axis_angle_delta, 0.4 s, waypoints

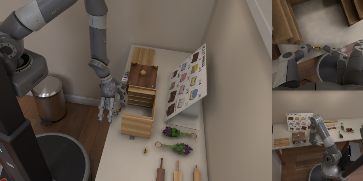R 296 -383 25, -6 -47 -88, -100 9 2, 40, tips 0 -33 175, 30 121 160, 0 30 178, -30 124 157. Base. Camera -440 -749 1006, 65 25 -71, 43 -90 9

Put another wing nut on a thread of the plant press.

position: -0.1 0.0 0.5; rotation: 0.05 0.98 0.21 0.2; gripper: 2.9; thumb: 0.0 0.6 0.0; index: 0.0 0.3 -0.3; middle: 0.0 -0.6 0.0; ring: 0.0 0.0 0.0
base: 0.0 0.0 0.0
